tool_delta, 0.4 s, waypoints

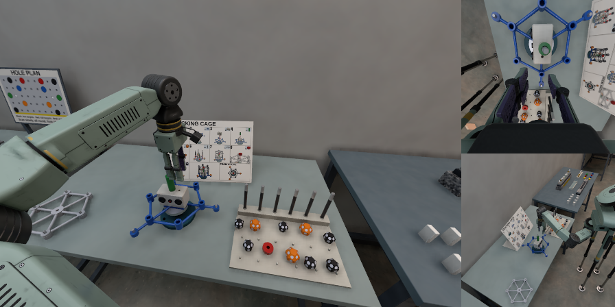R -163 343 423, 0 100 0, 18 0 98, 38. Base. Camera 581, 0 55 83, 100 0 0

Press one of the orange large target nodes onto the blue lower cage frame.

R360469557500500515512
